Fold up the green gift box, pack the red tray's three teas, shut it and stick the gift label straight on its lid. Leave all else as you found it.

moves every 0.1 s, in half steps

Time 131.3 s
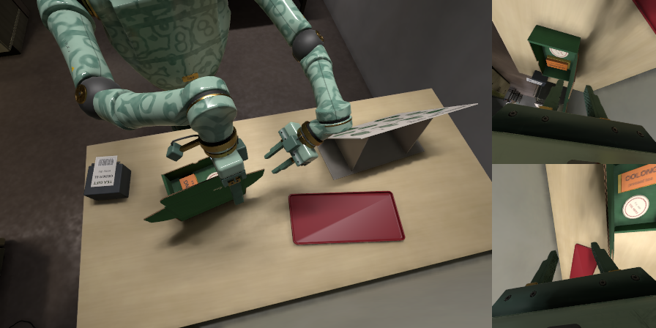C568 R496631286515591462461541583064e424605330 L522657314439575474541502409040e549628399

R508554497 L456546483
R502542499499500496500 L463540485500500500466
R497524510 L476526491
R492508520500500500500
R483504536
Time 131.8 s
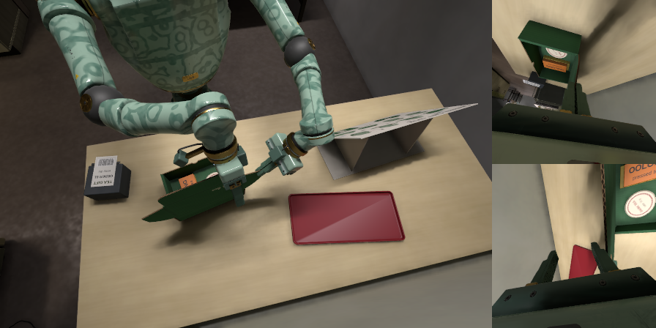C568 R496640288517590461462543582063e421612331 L514664310439574473541501409002e544631396

R474508555503500503500
R471522558513500506500
R478538548525500511500 L498510501502496499500
R486552534534500514500
R493564522537500515493 L501510497
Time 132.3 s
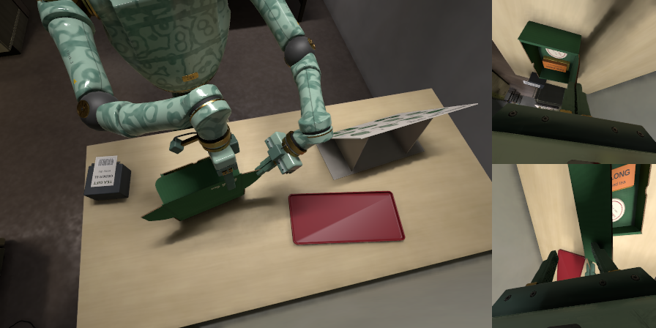C568 R490647300511596475460528588063e418616330 L514664311439574473541499409002e544632397

R498574507537500515500 L501510497504498501500
R504582492535500516500 L499510498
R505564490525500512500
R502534495513500506460
R501512496502500499460
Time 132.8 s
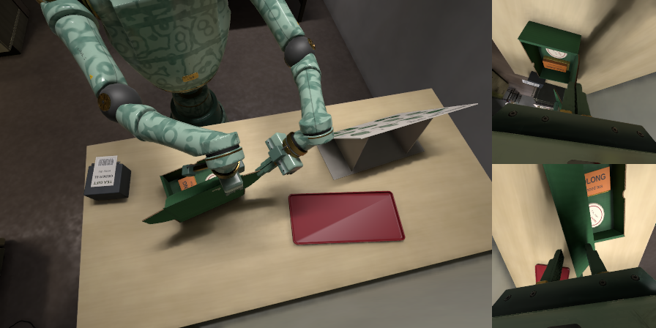C568 R490662301498600500458499591026e428615335 L514664310439574473542501409002e544631397

R501502496497502499482
hold
hold
R501500497
hold
hold
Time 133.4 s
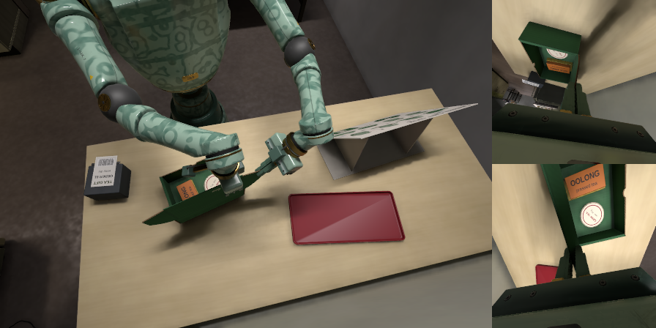C568 R490663300499600500459500591008e428615335 L514664310439574473542501409002e544632397

R501500497499500498540
R501500497499500498540
R499500498500500500527
hold
hold
